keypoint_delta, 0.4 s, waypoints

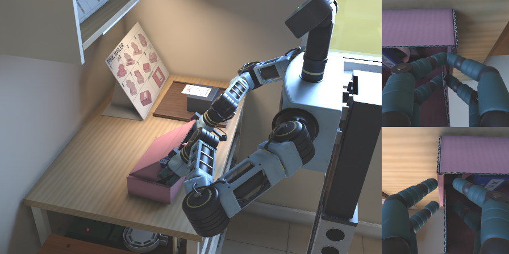R 4 962 1278, -54 82 20, -32 2 -95, 19, tips 19 -17 131, 19 17 131, -19 17 131, -19 -17 131. L -69 962 1080, -54 82 19, -36 -2 -93, 0, tips 18 6 128, 19 -4 127, -19 -7 128, -19 5 130. Base. Camera 1062, 1 58 82, 100 -1 0

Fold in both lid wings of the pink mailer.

R521488493506506493509506502t500500500i500501500m500500500r500499500 L501500501499500500499501500t500475484i500535470m500537470r500462465 B500500500
